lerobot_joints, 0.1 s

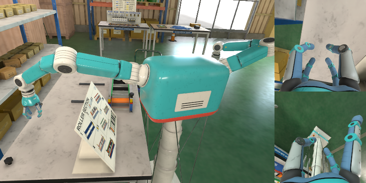R joints 53 116 -52 136 -72 75 43, 271 -422 1068, 1 1 -100, -99 12 -1, 32, tips 0 -23 123, 92 0 112, 0 23 123, -94 0 111. L joints 59 113 -113 65 -42 57 -93, 162 799 958, 1 0 -100, 79 -62 0, 45, tips 0 29 123, 30 0 123, 0 -29 123, -29 0 123. Torso joints 497. Base. Camera -750 509 1586, 82 -28 -49, -29 -96 6
{"right_j1.pos": 52.9, "right_j2.pos": 116.5, "right_j3.pos": -52.2, "right_j4.pos": 136.0, "right_j5.pos": -71.9, "right_j6.pos": 75.1, "right_j7.pos": 43.3, "right_grip.pos": 25, "right_thumb_x.pos": 0.0, "right_thumb_y.pos": -22.5, "right_thumb_z.pos": 123.2, "right_index_x.pos": 92.2, "right_index_y.pos": 0.0, "right_index_z.pos": 112.0, "right_middle_x.pos": 0.0, "right_middle_y.pos": 22.7, "right_middle_z.pos": 123.0, "right_ring_x.pos": -93.8, "right_ring_y.pos": 0.0, "right_ring_z.pos": 110.7, "left_j1.pos": 58.7, "left_j2.pos": 112.9, "left_j3.pos": -113.0, "left_j4.pos": 65.4, "left_j5.pos": -41.6, "left_j6.pos": 57.0, "left_j7.pos": -93.0, "left_grip.pos": 36, "left_thumb_x.pos": 0.0, "left_thumb_y.pos": 29.3, "left_thumb_z.pos": 123.1, "left_index_x.pos": 29.6, "left_index_y.pos": 0.0, "left_index_z.pos": 123.4, "left_middle_x.pos": 0.0, "left_middle_y.pos": -29.4, "left_middle_z.pos": 123.0, "left_ring_x.pos": -29.4, "left_ring_y.pos": 0.0, "left_ring_z.pos": 122.7, "t1.pos": 496.7, "forward.pos": 0.0, "left.pos": 0.0, "turn_left.pos": 0.0}

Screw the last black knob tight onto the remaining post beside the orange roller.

{"right_j1.pos": 52.9, "right_j2.pos": 115.9, "right_j3.pos": -52.1, "right_j4.pos": 135.6, "right_j5.pos": -72.1, "right_j6.pos": 75.4, "right_j7.pos": 43.4, "right_grip.pos": 26, "right_thumb_x.pos": 0.0, "right_thumb_y.pos": -22.5, "right_thumb_z.pos": 123.2, "right_index_x.pos": 96.1, "right_index_y.pos": 0.0, "right_index_z.pos": 108.1, "right_middle_x.pos": 0.0, "right_middle_y.pos": 23.3, "right_middle_z.pos": 122.6, "right_ring_x.pos": -96.9, "right_ring_y.pos": 0.0, "right_ring_z.pos": 107.6, "left_j1.pos": 58.8, "left_j2.pos": 112.6, "left_j3.pos": -112.9, "left_j4.pos": 65.2, "left_j5.pos": -41.8, "left_j6.pos": 57.1, "left_j7.pos": -92.8, "left_grip.pos": 36, "left_thumb_x.pos": 0.0, "left_thumb_y.pos": 29.3, "left_thumb_z.pos": 123.1, "left_index_x.pos": 30.1, "left_index_y.pos": 0.0, "left_index_z.pos": 123.3, "left_middle_x.pos": 0.0, "left_middle_y.pos": -29.6, "left_middle_z.pos": 123.0, "left_ring_x.pos": -29.7, "left_ring_y.pos": 0.0, "left_ring_z.pos": 122.7, "t1.pos": 496.7, "forward.pos": -39.7, "left.pos": -0.3, "turn_left.pos": -0.5}
